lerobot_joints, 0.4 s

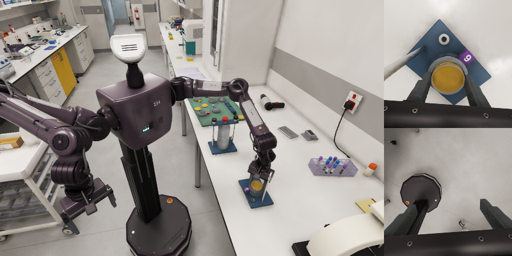R joints 16 134 -9 131 -66 38 130, 324 -379 314, 0 0 -100, 0 -100 0, 110. L joints 98 34 -125 72 -62 15 45, 573 276 75, 0 0 -100, -100 -10 0, 56. Torso joints 858. Base. Camera 779 -412 901, -56 58 -59, 73 69 -1
{"right_j1.pos": 15.5, "right_j2.pos": 133.9, "right_j3.pos": -8.6, "right_j4.pos": 131.0, "right_j5.pos": -66.3, "right_j6.pos": 37.5, "right_j7.pos": 129.6, "right_grip.pos": 100, "left_j1.pos": 97.6, "left_j2.pos": 34.2, "left_j3.pos": -125.1, "left_j4.pos": 71.8, "left_j5.pos": -62.0, "left_j6.pos": 15.2, "left_j7.pos": 45.0, "left_grip.pos": 51, "t1.pos": 858.0, "forward.pos": 0.0, "left.pos": 0.0, "turn_left.pos": 0.0}

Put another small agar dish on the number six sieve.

{"right_j1.pos": 15.4, "right_j2.pos": 133.9, "right_j3.pos": -8.5, "right_j4.pos": 131.0, "right_j5.pos": -66.3, "right_j6.pos": 37.5, "right_j7.pos": 129.6, "right_grip.pos": 100, "left_j1.pos": 96.9, "left_j2.pos": 33.9, "left_j3.pos": -125.2, "left_j4.pos": 71.2, "left_j5.pos": -61.6, "left_j6.pos": 15.0, "left_j7.pos": 44.9, "left_grip.pos": 62, "t1.pos": 857.9, "forward.pos": 0.0, "left.pos": 0.0, "turn_left.pos": 0.0}
